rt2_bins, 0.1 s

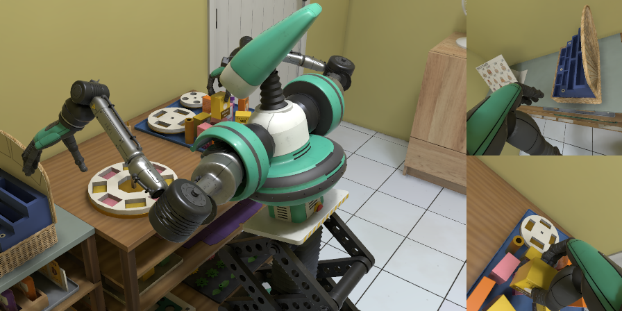R 488 -285 953, -5 3 -100, 100 3 -5, 38, tips 15 20 124, 23 73 125, 6 73 125, -10 43 56, -22 42 51. L 359 490 1088, -1 0 -100, -81 -59 1, 96, tips 15 12 123, 21 -106 124, 4 -106 125, -13 -107 122, -28 -104 102. Base. Camera -585 1079 1753, 51 -69 -52, -80 -60 2

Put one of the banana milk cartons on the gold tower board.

0 126 146 129 130 129 139 194 128 128 128 128 128 128 128 128 128 128 128 128 128 128 128 128 128 128 128 128 128 0 128 128 128 128 128 128 128 128 128 128 128 128 128 128 128 128 128 128
